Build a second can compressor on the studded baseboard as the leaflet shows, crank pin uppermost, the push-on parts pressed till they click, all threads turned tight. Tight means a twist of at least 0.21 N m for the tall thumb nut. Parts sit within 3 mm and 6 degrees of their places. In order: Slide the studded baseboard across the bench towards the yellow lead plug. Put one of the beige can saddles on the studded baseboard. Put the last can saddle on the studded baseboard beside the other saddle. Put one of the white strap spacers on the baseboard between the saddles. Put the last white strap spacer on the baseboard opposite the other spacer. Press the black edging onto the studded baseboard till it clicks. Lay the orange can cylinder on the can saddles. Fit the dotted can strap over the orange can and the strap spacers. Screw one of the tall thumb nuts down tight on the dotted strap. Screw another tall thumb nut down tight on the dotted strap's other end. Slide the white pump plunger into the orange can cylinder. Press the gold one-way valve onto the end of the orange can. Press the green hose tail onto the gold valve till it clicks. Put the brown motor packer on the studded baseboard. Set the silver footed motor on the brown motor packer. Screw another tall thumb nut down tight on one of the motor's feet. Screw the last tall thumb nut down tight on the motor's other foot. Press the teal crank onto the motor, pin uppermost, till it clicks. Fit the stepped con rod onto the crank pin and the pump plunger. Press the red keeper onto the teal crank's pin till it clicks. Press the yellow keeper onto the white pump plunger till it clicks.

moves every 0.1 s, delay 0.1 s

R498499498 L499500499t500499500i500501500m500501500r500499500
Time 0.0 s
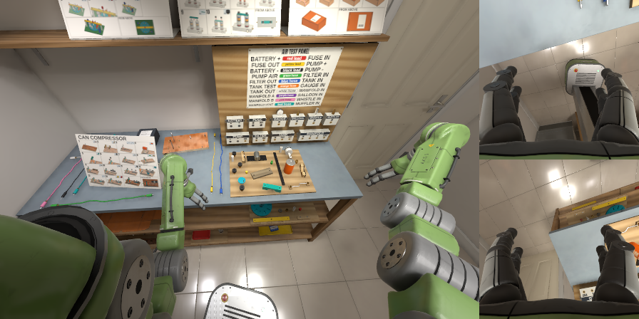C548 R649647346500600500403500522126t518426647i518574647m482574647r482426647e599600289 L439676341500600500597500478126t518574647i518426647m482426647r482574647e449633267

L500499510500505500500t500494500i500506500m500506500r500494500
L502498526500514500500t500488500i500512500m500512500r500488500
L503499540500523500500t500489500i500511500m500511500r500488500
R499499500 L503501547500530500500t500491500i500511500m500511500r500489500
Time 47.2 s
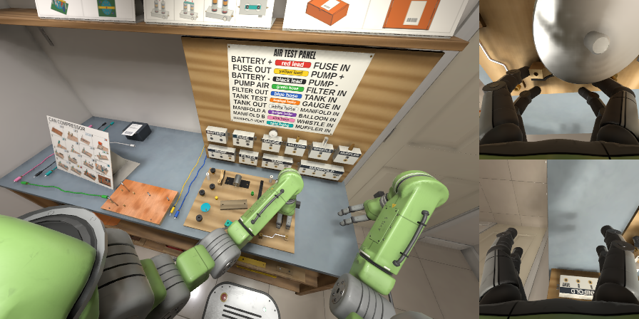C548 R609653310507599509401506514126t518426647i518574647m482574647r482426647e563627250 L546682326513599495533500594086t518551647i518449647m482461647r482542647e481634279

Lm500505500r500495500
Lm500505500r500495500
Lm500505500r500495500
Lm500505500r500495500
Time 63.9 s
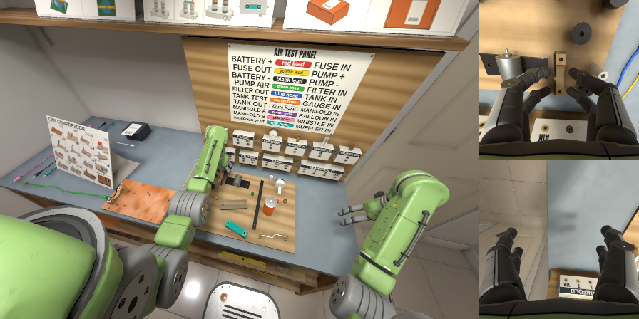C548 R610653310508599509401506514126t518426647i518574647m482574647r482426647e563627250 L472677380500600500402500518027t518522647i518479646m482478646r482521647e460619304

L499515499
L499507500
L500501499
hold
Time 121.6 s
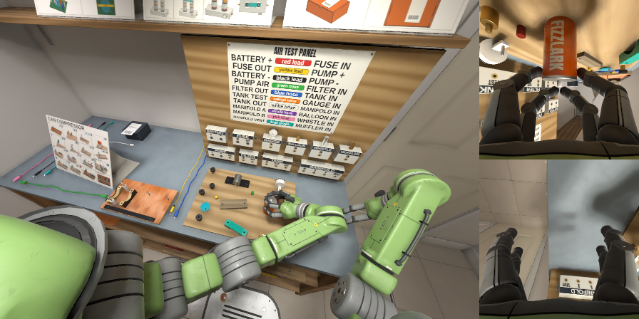C548 R609652310507599509401506514126t518426647i518574647m482574647r482426647e563626250 L529664337442557558429500430051t519534646i518467647m482493647r482509647e494621270

Lt500490498i500516496m500514492r500487493
Lt500483496i500525493m500523487r500478488
Lt500480495i500527492m500525485r500476486
Lt500480494i500527491m500525485r500475486
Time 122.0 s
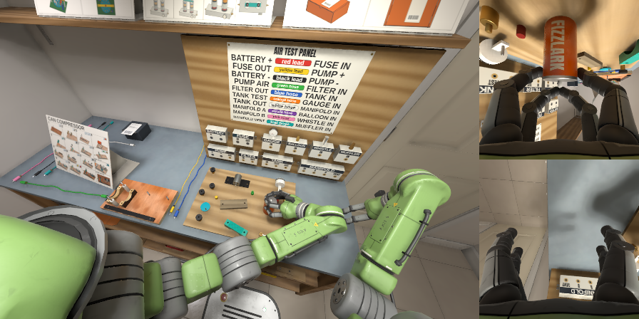C548 R609652310507599509401506514126t518426647i518574647m482574647r482426647e563626250 L529664337442557558429500430046t519532646i518470646m482496646r482506646e494621270

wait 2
L496486503499500497500
L491474508498500494500
L475472517496499487500
L458479524494498480500e459507502
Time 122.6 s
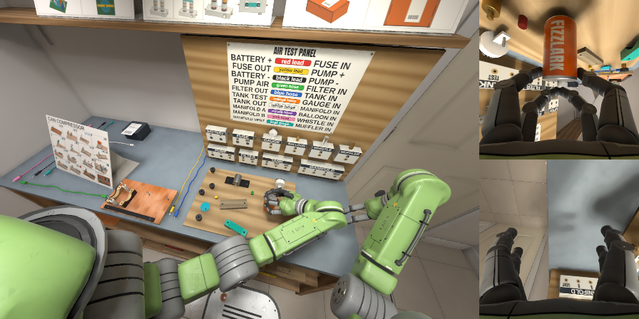C548 R609652310507599509401506514126t518426647i518574647m482574647r482426647e562626250 L527659338445561557429502430046t519532646i518469646m482496646r482506646e491620270

L447485528493497476500e453509502
L444490528492496475500e457506502
L444493527491496476500e462502502
L444494526490496476500e467499504
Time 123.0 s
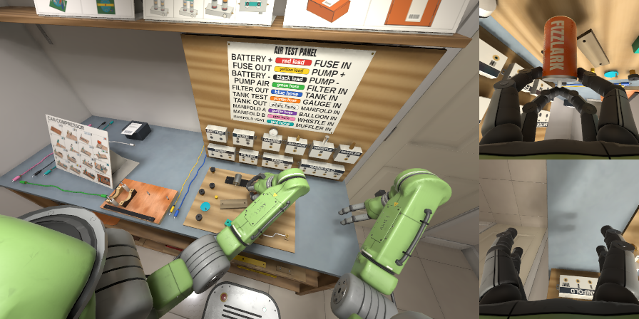C548 R609652310507599509401506514126t518426647i518574647m482574647r482426647e563625250 L509653349467581548435517426046t519532646i518469646m482496646r482506646e473623271

L443496524489495477500e472497507
L441497521488495478500
L439498518488495479500
L438498516487494479500
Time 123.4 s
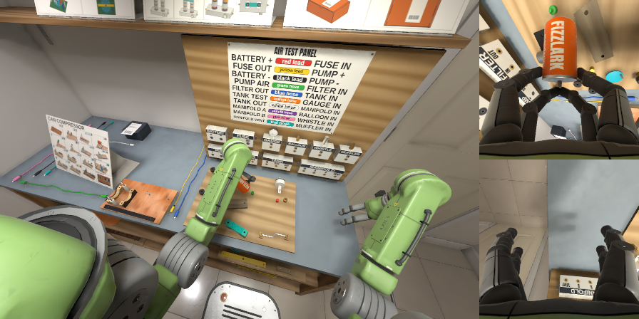C548 R610652310507599509401506514126t518426647i518574647m482574647r482426647e563626250 L485652359495594532447525419046t519532646i518469646m482496646r482506646e460622273

L437499513486494479500
L438500511485494480500
L437501508484494480500
L437501506483495481500
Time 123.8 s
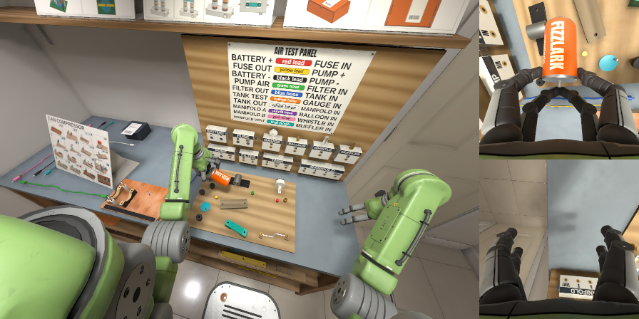C548 R610652310507599509401506514126t518426647i518574647m482574647r482426647e563626250 L460652365523596513462521410046t519532646i518469646m482496646r482506646e450614283

L438502504483495482500
L441502501484495483500e457474540
L450501498486496487500e461481533
L462500497490498491500e469488525
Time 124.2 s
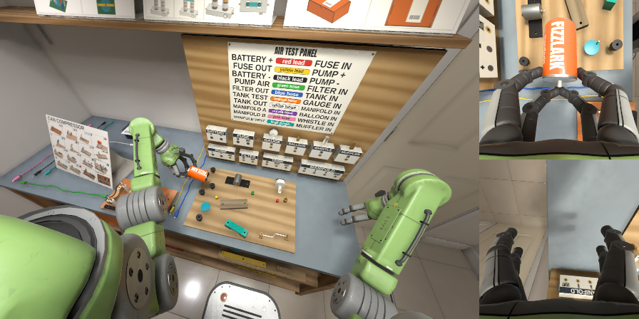C548 R610652310508599509401506514126t518426647i518574647m482574647r482426647e563626250 L435653366548587493473507404046t519532646i518469646m482496646r482506646e433602298

L481500497495499496500e483494514
L495499497e495499504
Le500501501
hold
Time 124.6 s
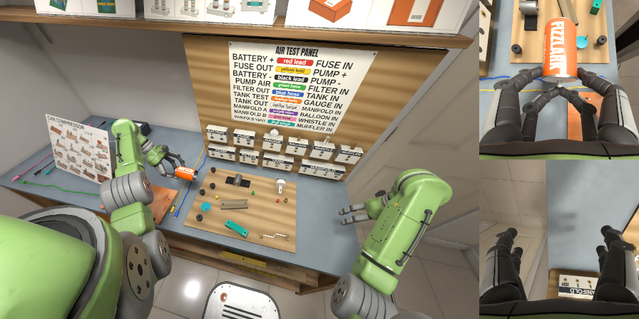C548 R610651309508599509401506514126t518426647i518574647m482574647r482426647e564625249 L426653365556581485475500403046t519532646i518469646m482496646r482506646e425598305

hold
hold
hold
L501499499
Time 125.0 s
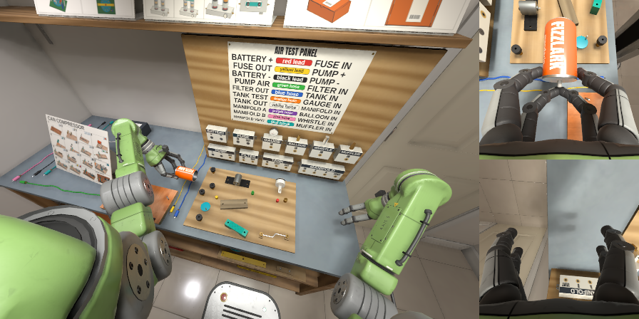C548 R610652310508599509401506514126t518426647i518574647m482574647r482426647e563625250 L425653365556582486475500403046t519532646i518469646m482496646r482506646e425599305

hold
L502499498500500499500
L501499498
L500499499
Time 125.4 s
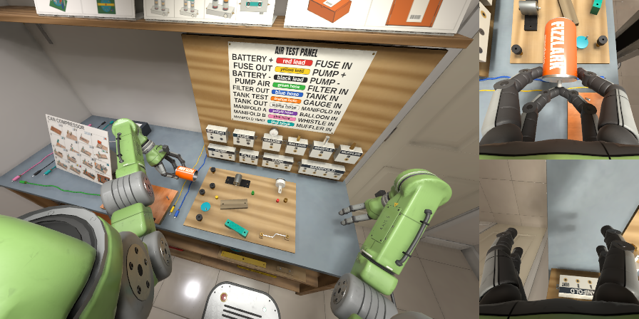C548 R610652310508599509401506514126t518426647i518574647m482574647r482426647e563625250 L426653365556582486475500403046t519532646i518469646m482496646r482506646e425599305

B499502500
B496509500
B493519499
B489529499
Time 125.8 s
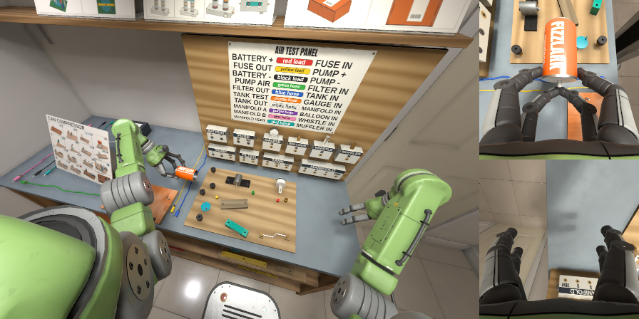C548 R609652309507599509401506514126t518426647i518574647m482574647r482426647e562625249 L425653365556581486475500403046t519532646i518469646m482496646r482506646e423599305

B485537499
B481546499
B479552499
B477557499
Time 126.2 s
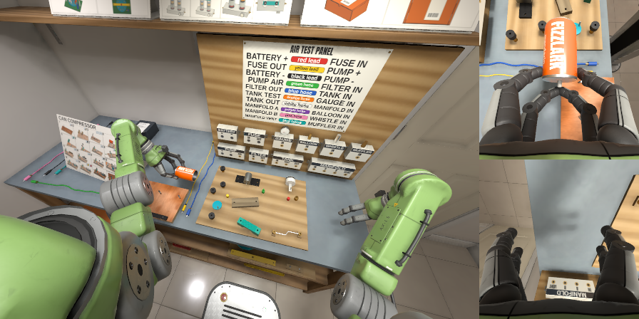C548 R609652309507599509401506514126t518426647i518574647m482574647r482426647e562625249 L425653365556581486475500403046t519532646i518469646m482496646r482506646e423599304

B476560499
B476562498
B476560498
B476558499
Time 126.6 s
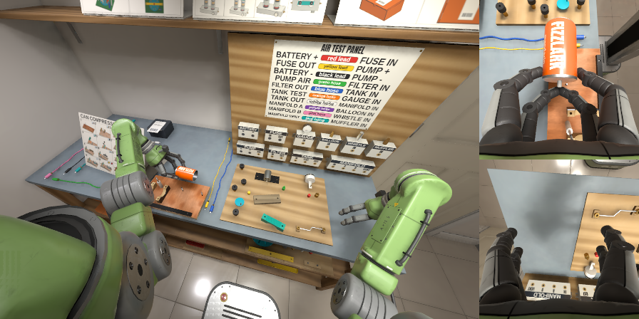C548 R610652310508599509401506514126t518426647i518574647m482574647r482426647e563625250 L426653365556581486475500403046t519532646i518469646m482496646r482506646e425599305

B478555499
B480550499
B483543499
B486535499
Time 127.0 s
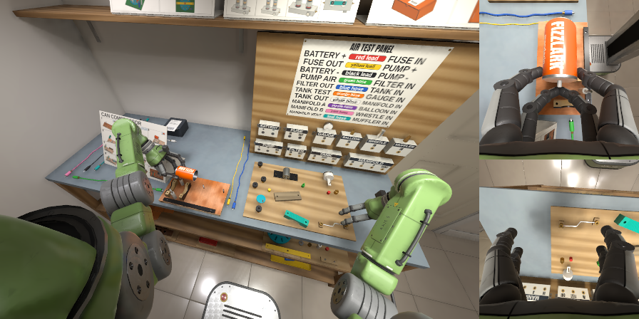C548 R610651310508599509401507514126t518426647i518574647m482574647r482426647e564625250 L426653365557581486475500403046t519532646i518469646m482496646r482506646e426599305

B490526499
B493516500
hold
hold
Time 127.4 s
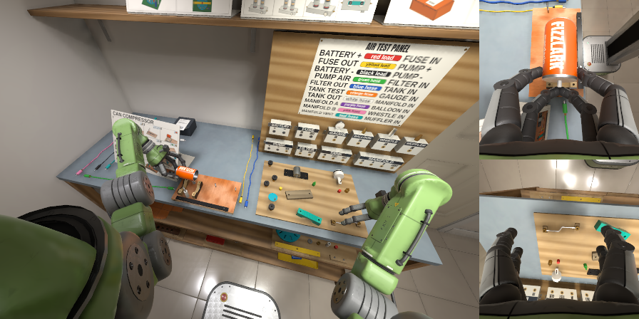C548 R611651310508599509401507514126t518426647i518574647m482574647r482426647e566626250 L427653365557581486475500403046t519532646i518469646m482496646r482506646e427599305

hold
hold
hold
hold
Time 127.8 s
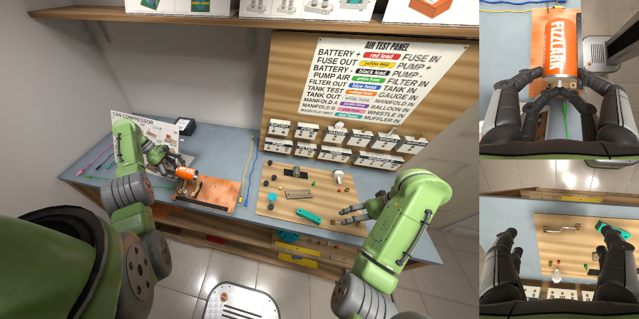C548 R610652310507599509401506514126t518426647i518574647m482574647r482426647e562625250 L425653365556581486475500403046t519532646i518469646m482496646r482506646e424599305

hold
hold
hold
L501502499
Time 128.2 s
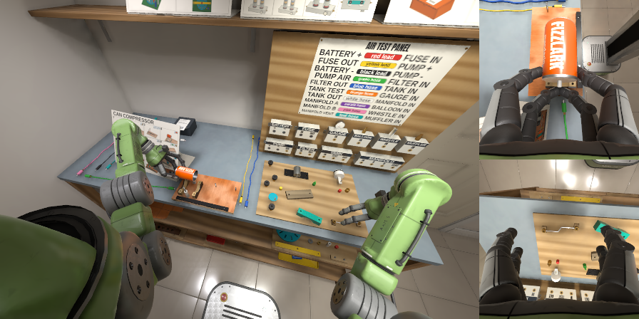C548 R610651310508599509401506514126t518426647i518574647m482574647r482426647e564625250 L426653365557581486475500403046t519532646i518469646m482496646r482506646e425599305

L500516498
L497532497
L496539496500499500500
L497535497
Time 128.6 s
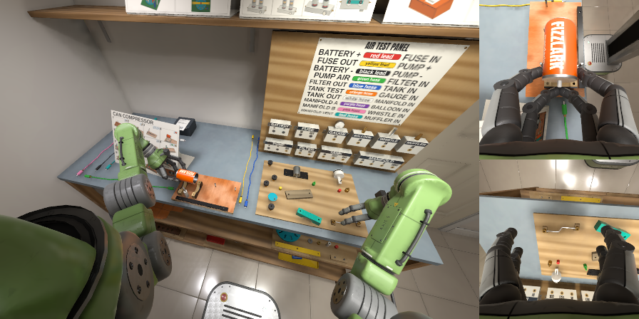C548 R610652310508599509401506514126t518426647i518574647m482574647r482426647e563625250 L425660365557581485475500403046t519532646i518469646m482496646r482506646e424604305

L499521498
L500507498
hold
hold
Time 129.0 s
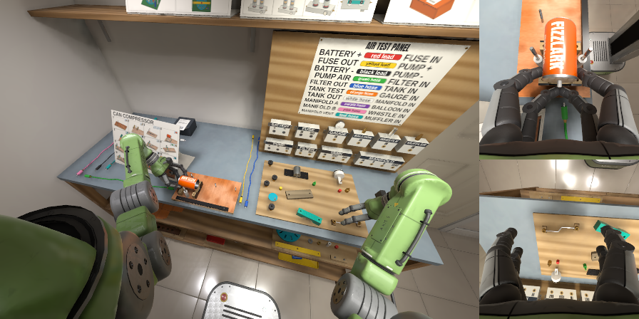C548 R610652310508599509401506514126t518426647i518574647m482574647r482426647e564625250 L424670364557581486476500403046t519532646i518469646m482496646r482506646e424610305

hold
L500499499500500501500
L500501499500500500500
L500503499500499498500
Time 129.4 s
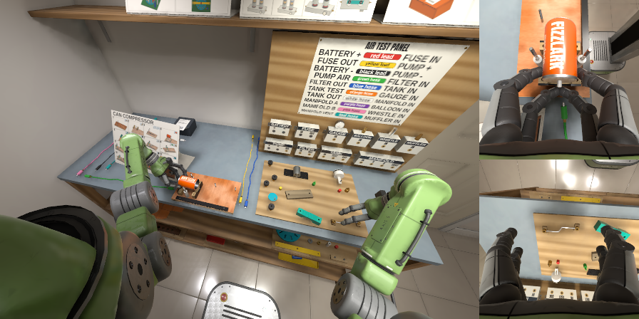C548 R610652310508599509401506514126t518426647i518574647m482574647r482426647e563625250 L424670364556582486476500403046t519532646i518469646m482496646r482506646e424610305

L500504498499499497500
L499504498499499497500
L499504499500500497500
L500504499
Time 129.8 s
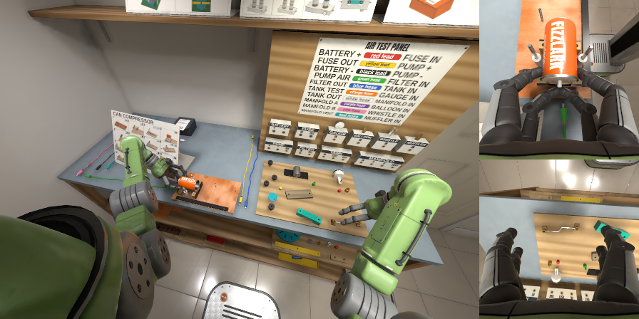C548 R610652310508599509401506514126t518426647i518574647m482574647r482426647e563625250 L424672364559579486477500403046t519532646i518469646m482496646r482506646e423611305

L500503499
L501504498
L501504499
L501504499
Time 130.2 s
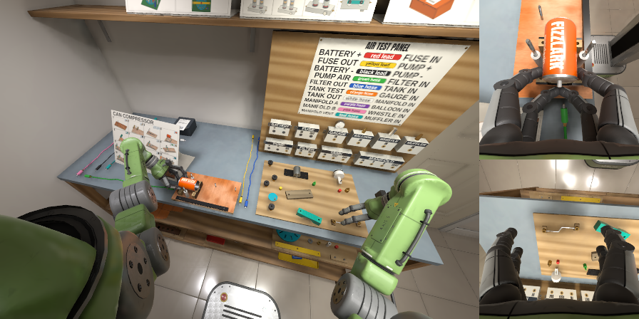C548 R610652310508599509401506514126t518426647i518574647m482574647r482426647e563625250 L424674364560578486476500403046t519532646i518469646m482496646r482506646e422612306

L500503499
L500503498
L500504498
L501504499
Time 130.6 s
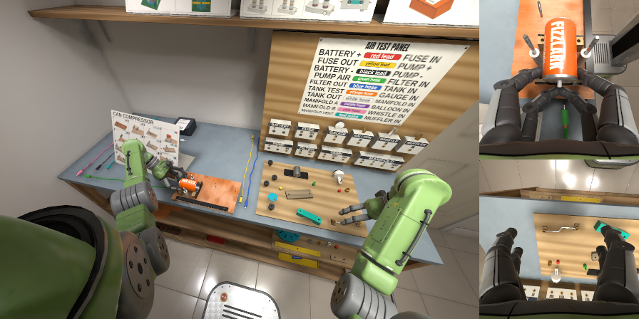C548 R610652310508599509401506514126t518426647i518574647m482574647r482426647e563625250 L424676364560578486476500403046t519532646i518469646m482496646r482506646e422613306

L501502499
L501501499t500480494i500526492
hold
L500499499
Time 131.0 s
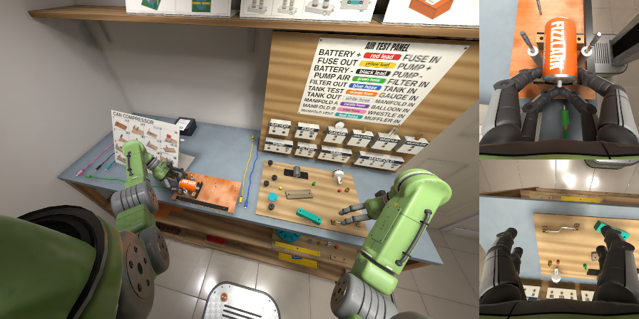C548 R610652310508599509401506514126t518426647i518574647m482574647r482426647e563625250 L424677364560578486476501403046t519532646i518470646m482496646r482506646e422613307

hold
hold
hold
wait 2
Lt500485496i500521495m500519489r500481490
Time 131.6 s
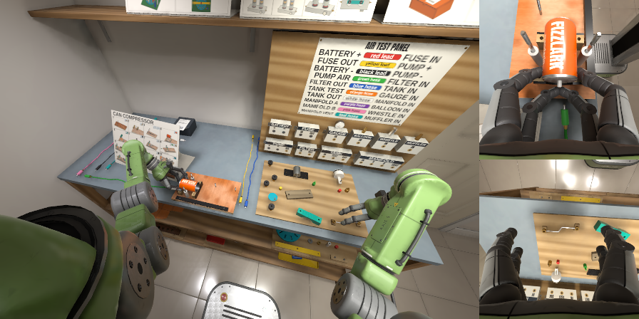C548 R610652310508599509401506514126t518426647i518574647m482574647r482426647e563625250 L424677364560578486476500403046t519532646i518469646m482496646r482506646e422613306

Lt500495499i500507499m500507497r500493497
Lt500501500i500499500m500499500r500501500
Lt500501500i500499500m500499500r500501500
Lt500502500i500499500m500499500r500501500
Lt500502500i500498500m500498500r500502500
Lt500505500i500494500m500493500r500507500
Lt500510500i500487500m500482500r500518500
Lt500513500i500481500m500474500r500527500
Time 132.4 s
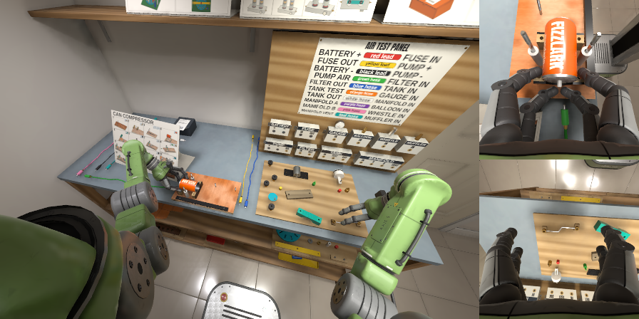C548 R610652310508599509401506514126t518426647i518574647m482574647r482426647e563625250 L424677364560578486476500403056t519537646i518465646m482490646r482512646e422613306

Lt500508500i500482499m500473500r500525500
Lt500502500i500490499
L501499499t500498500i500502500
Lt500496500i500508501m500496500r500503500
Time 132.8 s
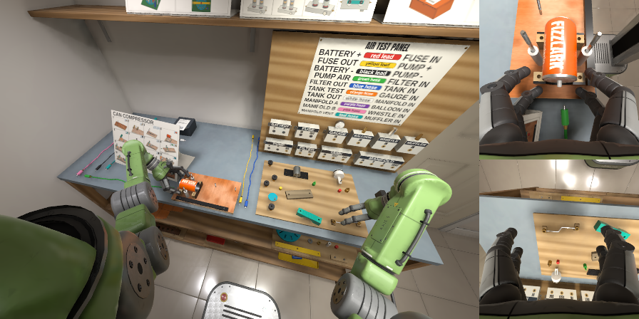C548 R610652310508599509401506514126t518426647i518574647m482574647r482426647e563625250 L424677364560578486476500403083t519547646i518447646m482462647r482538646e422613306

Lt500496500i500509501
Lt500495500i500507500
Li500506500
R503500497 L500497499
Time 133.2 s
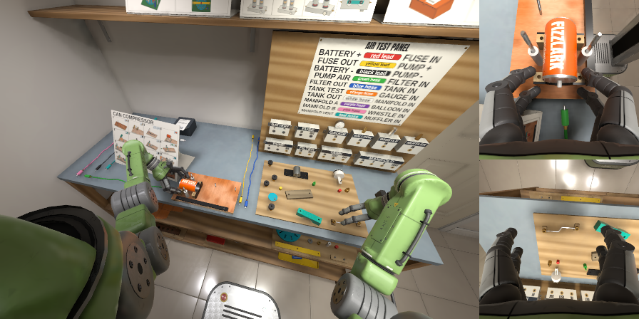C548 R610652310508599509401506514126t518426647i518574647m482574647r482426647e563625250 L424677364560579486476500403069t519541646i518456647m482460647r482540646e422613306

R514500491500501500500 L500483499
R527500482500502500500e507492497 L501467498e500492500
R538500471499504500500 L503451497
R540500466499505499500 L504446497500500501500
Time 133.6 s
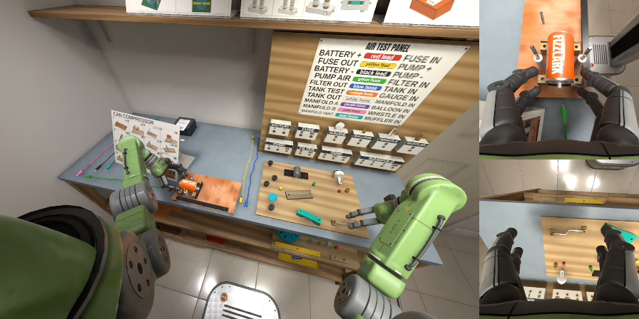C548 R617653305508599509402506516126t518426647i518574647m482574647r482426647e565625249 L424669364560579486477501403065t519540646i518459647m482460647r482540646e423612305

R526500476 L504463497
R510499490 L502485498
hold
hold
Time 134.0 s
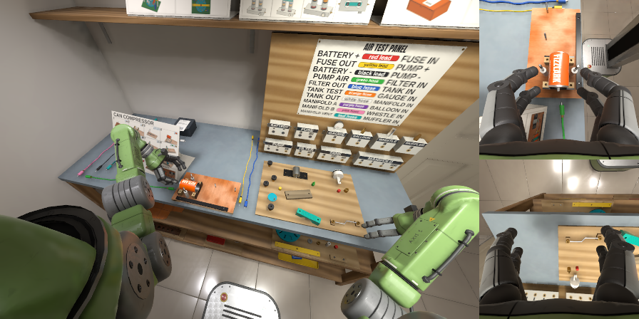C548 R626653297508599508402507520126t518426647i518574647m482574647r482426647e568624248 L424656364559579486477500403065t519540646i518459647m482460647r482540646e423603305

hold
hold
hold
L501498497
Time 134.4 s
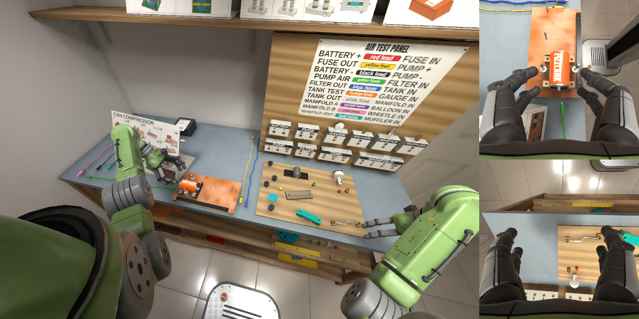C548 R626653297509599507402507520126t518426647i518574647m482574647r482426647e568624247 L425657364560579486477500403065t519540646i518459647m482460647r482540646e424602304

hold
L500499499
hold
R500500499
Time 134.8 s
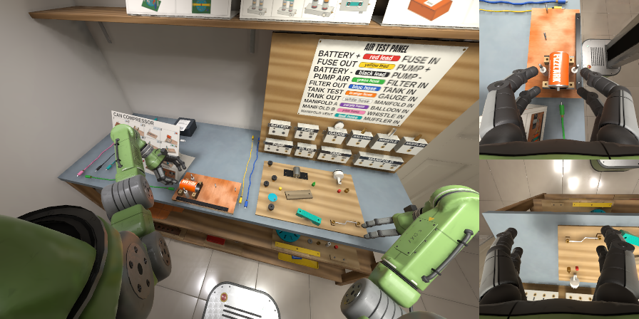C548 R626653297509599507402507520126t518426647i518574647m482574647r482426647e568624247 L425657364560579486477500403065t519540646i518459647m482460647r482540646e423602304

R507500488500502500500 L513494496501501501500t500494500i500506500m500506500r500494500
R519499470500504499500 L535484491502501503500t500489500i500511500m500511500r500489500
R524500459500505499500e502501493 L553480485502502504500t500488500i500512500m500512500r500488500e534502475
R521501461500504499500 L562483482503503505500t500497500i500504500m500504500r500496500
